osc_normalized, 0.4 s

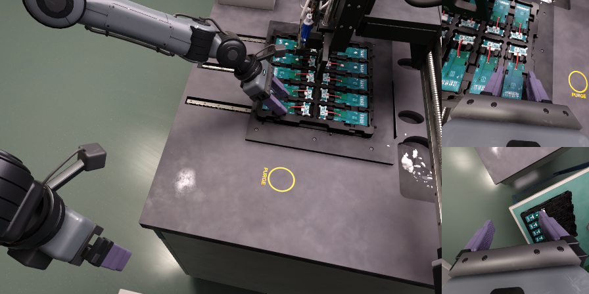R 450 -71 1154, 7 9 -99, 99 8 8, 94. L 511 465 924, 65 21 -73, 35 -94 4, 48. Base. Camera 675 -65 1620, -28 41 -87, 85 53 -2

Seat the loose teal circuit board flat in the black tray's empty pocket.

[0.000, 0.000, 0.000, 0.000, 0.000, 0.000, -1.00, 0.002, 0.000, -0.016, -0.004, 0.013, 0.000, 0.82, 0.000, 0.000, 0.000]
